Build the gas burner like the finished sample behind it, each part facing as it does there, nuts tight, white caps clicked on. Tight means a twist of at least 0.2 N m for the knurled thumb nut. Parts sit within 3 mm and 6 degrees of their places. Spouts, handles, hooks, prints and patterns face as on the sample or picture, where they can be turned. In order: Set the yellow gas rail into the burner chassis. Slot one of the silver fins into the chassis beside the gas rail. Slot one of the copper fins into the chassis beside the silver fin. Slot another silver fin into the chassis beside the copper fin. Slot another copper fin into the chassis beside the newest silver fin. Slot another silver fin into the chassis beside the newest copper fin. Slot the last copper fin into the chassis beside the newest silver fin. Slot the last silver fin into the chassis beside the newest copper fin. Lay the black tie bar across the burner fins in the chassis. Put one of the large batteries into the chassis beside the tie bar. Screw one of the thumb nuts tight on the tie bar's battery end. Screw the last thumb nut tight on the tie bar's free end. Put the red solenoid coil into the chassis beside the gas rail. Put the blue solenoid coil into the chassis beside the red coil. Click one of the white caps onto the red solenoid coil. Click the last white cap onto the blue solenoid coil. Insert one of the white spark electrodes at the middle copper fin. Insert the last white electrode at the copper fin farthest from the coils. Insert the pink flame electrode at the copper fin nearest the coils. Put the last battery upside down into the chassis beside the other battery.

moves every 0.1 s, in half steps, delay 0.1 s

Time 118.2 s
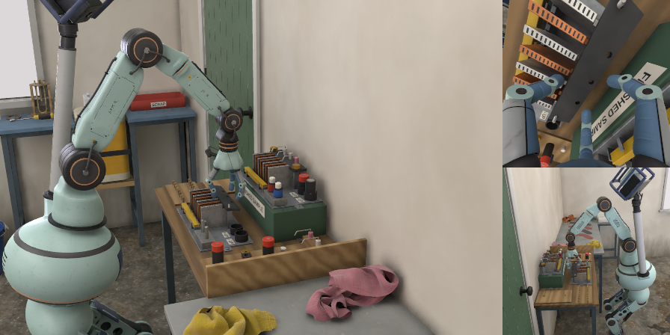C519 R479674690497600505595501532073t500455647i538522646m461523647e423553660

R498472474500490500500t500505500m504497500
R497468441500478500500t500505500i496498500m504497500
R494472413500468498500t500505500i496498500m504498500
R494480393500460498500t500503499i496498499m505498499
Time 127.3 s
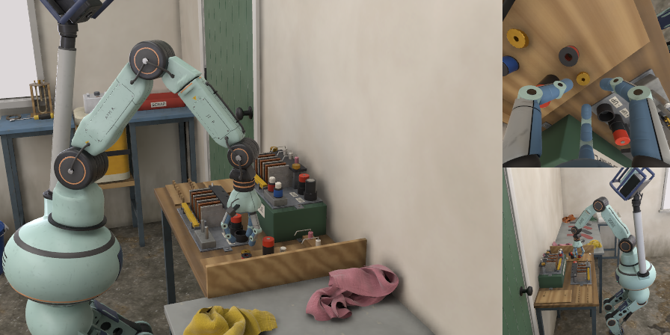C519 R494682621500600501438499578048t500468646i528516647m472516647e435558637

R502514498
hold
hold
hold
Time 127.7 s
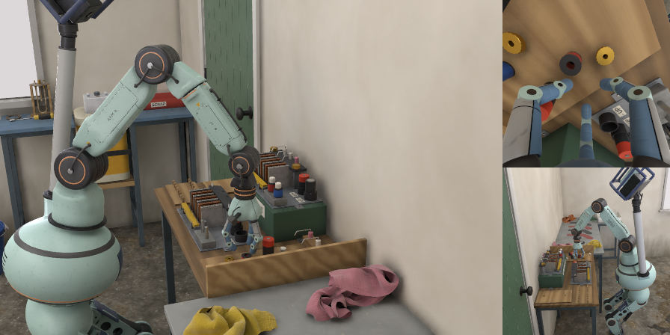C519 R494686620500600500437500578048t500468646i528516647m472516647e437561636

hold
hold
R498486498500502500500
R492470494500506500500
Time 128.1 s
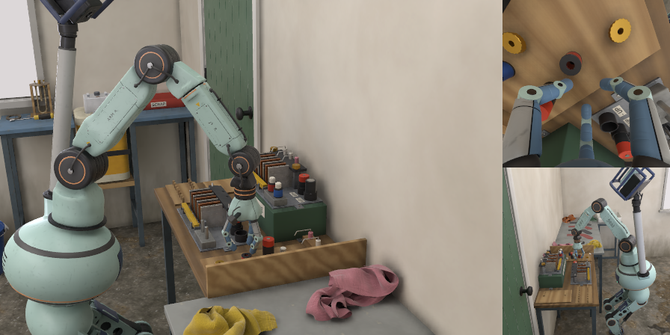C519 R494686620500600500437500578048t500468646i528516647m472516647e437561636

R482464484500518500500
R471470474500530500500
R461482464500540500500
R454494459500548500500
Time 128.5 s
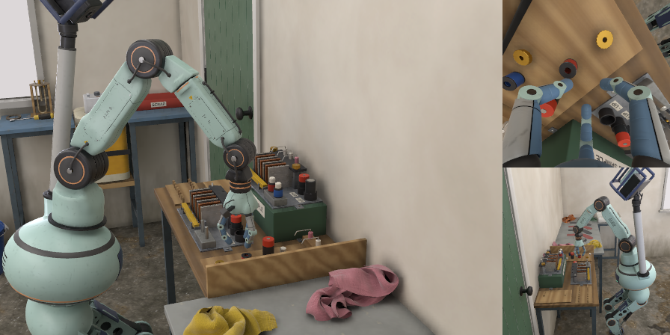C519 R491680617500600500448500585048t500468646i528516647m472516647e432556636

R456508461500546500500
R464518467500538500500
R477526479500524500500
R487532489498514500500
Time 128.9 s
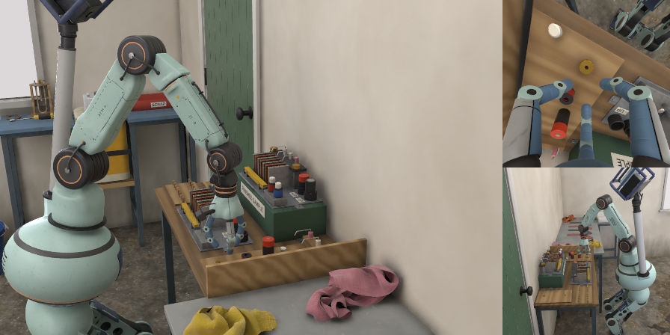C519 R481681608500600500478500598048t500468646i528516647m472516647e428554633

R495524495
R498514498
hold
hold
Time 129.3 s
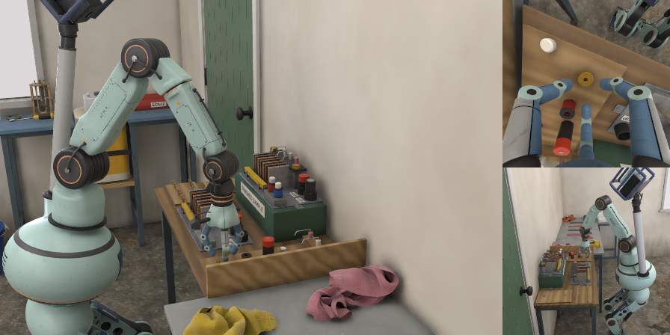C519 R480686607500600500484501599048t500468646i528516647m472516647e431556632

hold
R498498498500512500500
R495498495502524500500
R492496492502532500500
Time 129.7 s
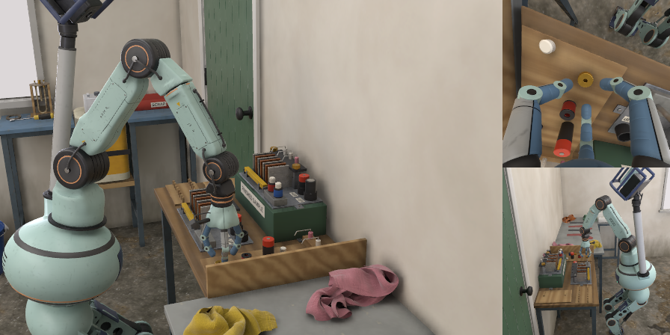C519 R479686606500600499488501599048t500468646i528516647m472516647e431556632

R490496490500534500500
R490496490500532500500
R492498492500526500500
R497502495500516500500
